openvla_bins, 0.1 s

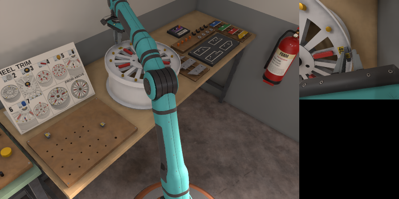R -184 -341 1368, -9 71 70, -77 -49 40, 18. Base. Camera 919, 8 -71 -70

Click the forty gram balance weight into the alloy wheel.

128 128 128 128 128 128 1 128 128 128
